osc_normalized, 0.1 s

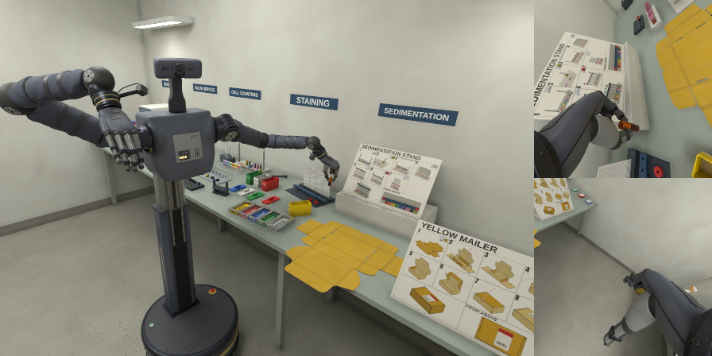R 423 -330 534, 0 0 -100, 100 0 0, 96, tips 15 -12 123, 21 106 124, 4 106 125, -13 107 122, -28 104 102. L 368 690 210, -10 19 -98, -89 -45 0, 4, tips 15 -32 124, 16 -58 125, 7 -45 63, -10 -42 56, -22 -42 51. Base. Camera 1215 -574 777, -68 64 -36, 68 74 2

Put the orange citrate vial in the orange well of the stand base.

[0.000, 0.000, 0.000, 0.000, 0.000, 0.000, -1.00, 0.000, 0.000, 0.000, 0.000, 0.000, 0.000, 0.000, 0.000, 0.000, 0.000, 0.000, 0.000, 0.000, 0.000, 0.000, 0.000, 0.000, 0.000, 0.000, 0.000, 0.000, 1.00, 0.000, 0.000, 0.000, 0.000, 0.000, 0.000, 0.000, 0.000, 0.000, 0.000, 0.000, 0.000, 0.000, 0.000, 0.000, -0.154, 0.000, -0.002]
